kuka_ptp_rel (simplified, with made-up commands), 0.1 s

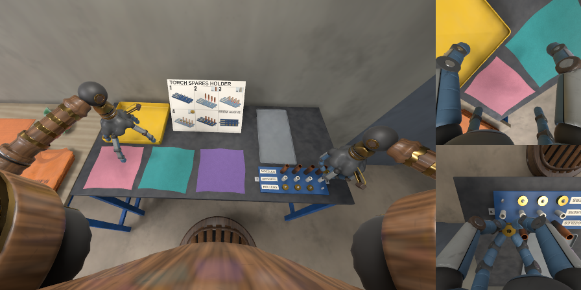R joints 98 83 -114 128 69 -75 -11, 407 -497 125, 0 0 -100, 71 71 0, 23, tips 0 -21 178, 23 0 178, 0 22 178, -21 0 178. L joints 84 67 -95 119 67 -97 125, 528 441 168, 0 0 -100, 0 -100 0, 195, tips 0 110 179, 110 0 179, 0 -110 179, -110 0 179. Torso joints 469. Base. Camera 102 2 848, 51 2 -86, 3 -100 0

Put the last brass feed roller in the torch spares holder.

R: PTP_REL {A1 0.85, A2 1.39, A3 -1.44, A4 0.50, A5 -0.10, A6 1.81, A7 -0.24}
R: GRIP(8.9)
